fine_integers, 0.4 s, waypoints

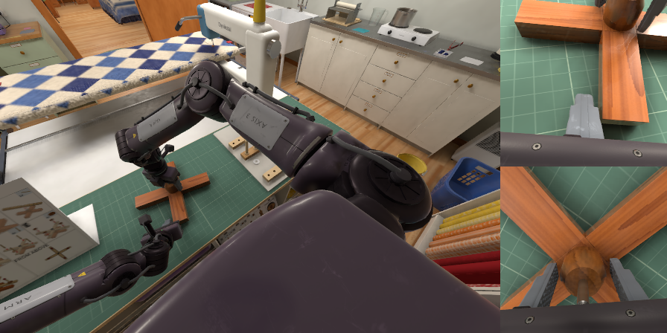R 574 -50 50, 0 0 -100, -82 -57 0, 63. L 462 37 20, 67 -24 -71, -33 -94 0, 0. Base. Head -44 54. Camera 110 -50 657, 42 -41 -81, -69 -72 0
57427,-4963,5006,27867,-14480,-16,6256,46231,3688,2037,27477,-4639,11363,0,0,0,0,-7638,9434

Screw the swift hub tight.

57398,-4944,4970,27855,-14499,-16,2425,46212,3680,2044,27472,-4638,11363,0,-4,-13,2,-7634,9434
